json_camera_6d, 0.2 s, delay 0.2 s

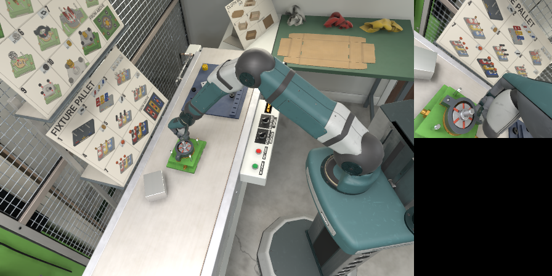R -111 -3 1195, 19 58 79, -86 -29 42, 0, tips 21 44 81, 18 48 125, 6 43 75. Base. Camera 1077, -12 -60 -79
{"arm": {"position": [-0.111, -0.003, 1.195], "rotation": [-0.475, 0.758, -0.447, -0.860, -0.291, 0.419], "gripper": 0.000, "thumb": [0.021, 0.044, 0.081], "index": [0.018, 0.048, 0.125], "middle": [0.006, 0.043, 0.075]}, "base": [0.000, 0.000, 0.000]}

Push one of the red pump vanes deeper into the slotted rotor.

{"arm": {"position": [-0.118, 0.012, 1.188], "rotation": [-0.218, 0.886, -0.409, -0.946, -0.089, 0.312], "gripper": 0.000, "thumb": [0.021, 0.044, 0.081], "index": [0.018, 0.048, 0.125], "middle": [0.006, 0.043, 0.075]}, "base": [0.000, 0.000, 0.000]}
